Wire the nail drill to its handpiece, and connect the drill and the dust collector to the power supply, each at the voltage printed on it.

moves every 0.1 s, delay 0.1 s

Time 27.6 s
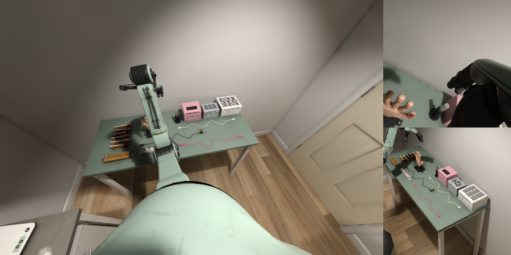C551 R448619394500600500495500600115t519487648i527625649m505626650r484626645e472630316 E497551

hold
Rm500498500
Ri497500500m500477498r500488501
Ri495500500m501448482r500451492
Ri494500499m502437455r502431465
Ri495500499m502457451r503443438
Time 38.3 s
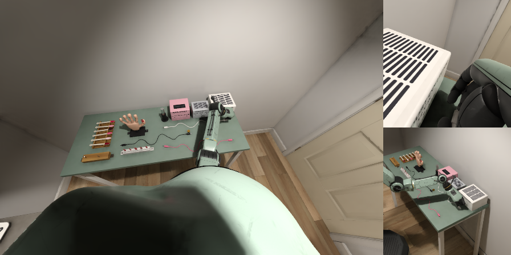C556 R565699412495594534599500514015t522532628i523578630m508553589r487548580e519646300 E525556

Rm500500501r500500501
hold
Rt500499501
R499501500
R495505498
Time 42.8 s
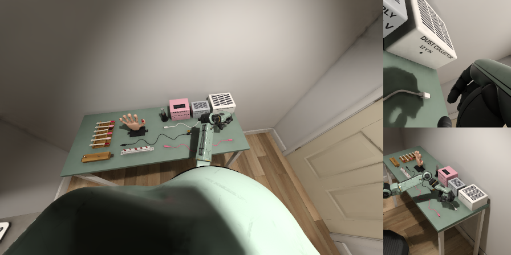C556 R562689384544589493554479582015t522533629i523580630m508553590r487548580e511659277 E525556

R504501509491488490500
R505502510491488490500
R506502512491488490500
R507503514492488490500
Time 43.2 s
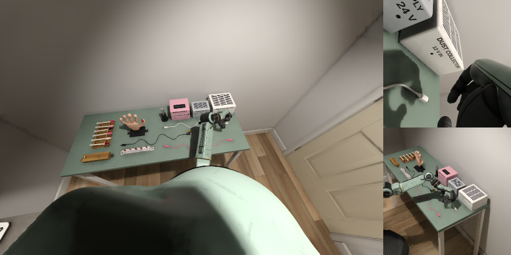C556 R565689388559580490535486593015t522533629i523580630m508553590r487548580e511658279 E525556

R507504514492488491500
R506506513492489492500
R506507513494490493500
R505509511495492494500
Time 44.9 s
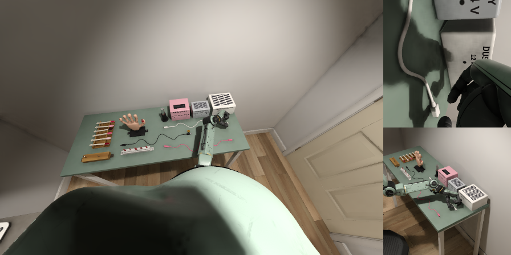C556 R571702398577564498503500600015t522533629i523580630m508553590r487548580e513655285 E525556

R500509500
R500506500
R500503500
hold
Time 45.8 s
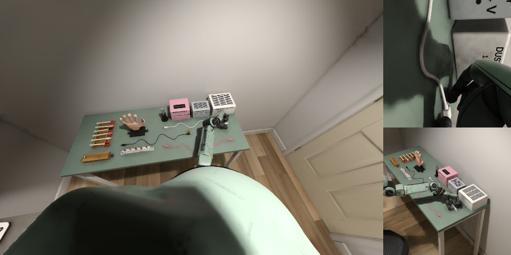C556 R571707398577564498503499600015t522533629i523580630m508553590r487548580e513655285 E525556

hold
Rt500504500i500497500
Rt500505500i500496500
Ri501496500
Rt501502500i501496500
Ri501496500
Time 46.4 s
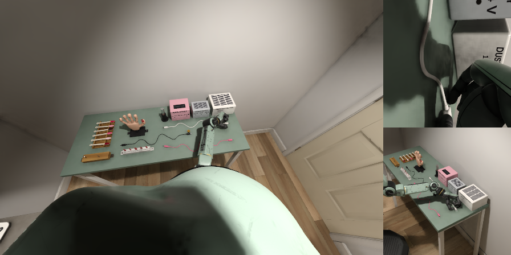C556 R571707398577564498503499600009t522537629i523577630m508553590r487548580e513655285 E525556

Rt500501500i500496500
Rt500502500i500496500
Rt500503500i500496500
Ri500496500
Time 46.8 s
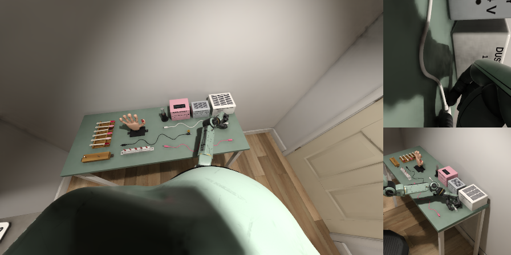C556 R571706398577564499503499600005t522539629i524573630m508553590r487548580e513655285 E525556

Rt500503500i500495500
Rt500503500
Rt500499500i500499500
Rt501507496i501493496m500500498r500500498
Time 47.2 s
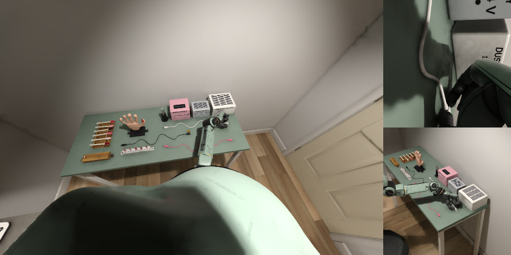C556 R571706398577564499503499600001t522541629i524570631m508553590r487548580e513655285 E525556

Rt502515491i503486491m500499496r500500496
Rt503520488i504482488
Rt503519489i504482489m500500496r500500496
Rt503520489i504481489m500500496r500500497
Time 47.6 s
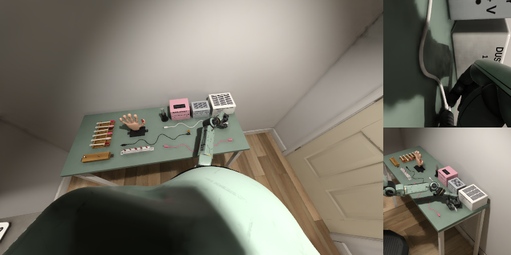C556 R571706398577564499503499600000t522542628i524569630m508552586r487549576e513655285 E525556

Rm500500496r500500497
Rm500500496r500501497
hold
Rm500500496r500501497
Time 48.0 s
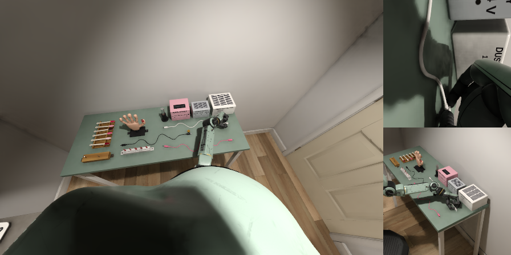C556 R571706398577564499503499600000t522543628i524569630m508552581r487549572e513655285 E525556

R501500499
R501497499m500501497r500501497
R500494500t503519490i504482489
R500490500t503515493i503486492m500501498r500501498
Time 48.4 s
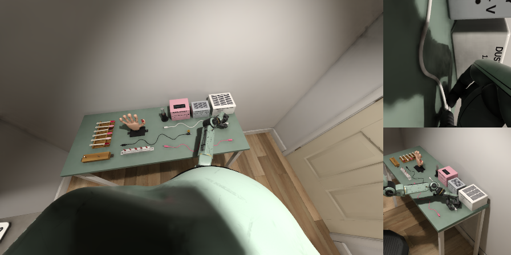C556 R571706398577564498503500600000t522542628i524569630m508553577r487550569e513655285 E525556

R499486498499499500500t502510495i502490494m500501498r499501498
R498484495499497500500t502508496i501491495r499502499
R496483492499493499500m500501500r500501500
R494484487498489498500t502510496i502490495
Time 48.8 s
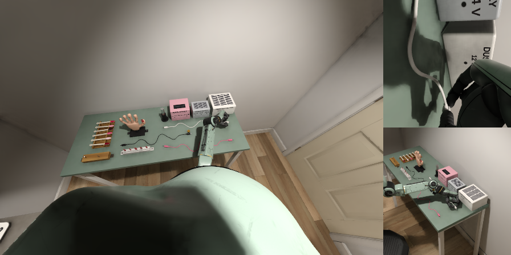C556 R571700397577564500500500600000t522542628i525569630m508554575r486552566e513656283 E525556

R492485483498486497500t502510495m500500501
R490486480498484497500t502512494i503488493
R490488480497483497500t502514493i502486492
R491489482497482497500t502516492i502485491
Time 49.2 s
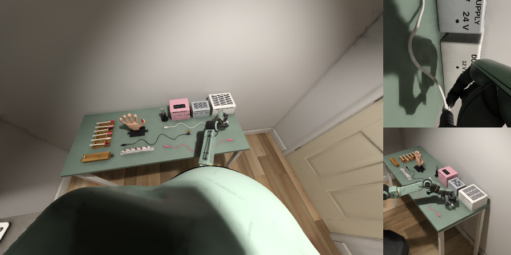C556 R567693391578561514480504598000t522542628i526569630m508554575r486552567e512661270 E525556

R492491484497482497500t503519490i504483489
R492493486497483497500t503520489i504481488
R493493488497483497500
R494494490497482497500
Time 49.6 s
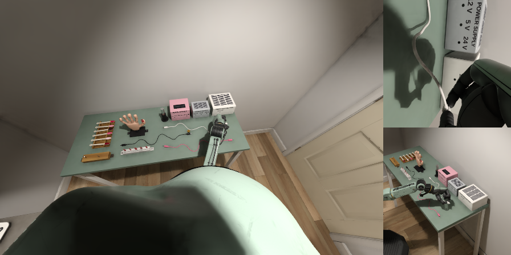C556 R562689384574559532454509588000t522542628i524569630m508554575r486552567e511663260 E525556

R495495492498482497500
R495496494497482497500
R496496497497482497500
R497496500497482497500
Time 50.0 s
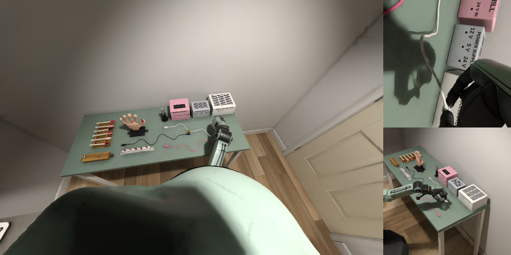C556 R559686381566557550432516572000t522543628i525569631m508554575r486552567e511664256 E525556

R498496502497482497500
R499497504497483498500
R500497506496483498500
R500497509496482497500
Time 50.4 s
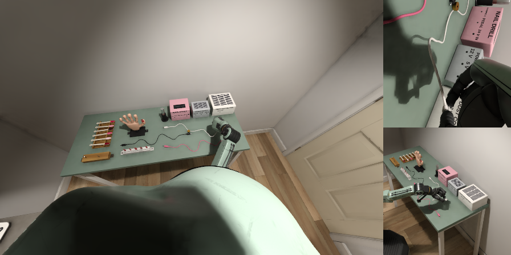C556 R557684382553556564416522550000t522543628i525569631m508554575r486552567e514663260 E525556

R500497512497482497500
R500497514497482497500
R501498516497483497500
R502498519497483498500
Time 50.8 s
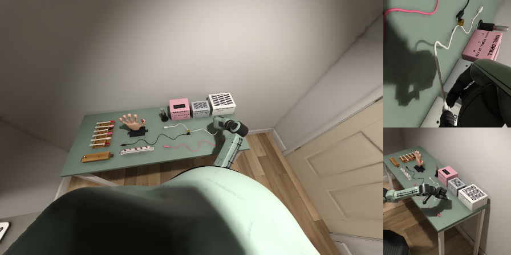C556 R556683387536557574407528524000t522543628i525569631m508554575r486552567e521660270 E525556

R502499521497484498500
R501500521497486498500
R500500520497487498500t504518490i503482488
R500501519498489498500t504519490
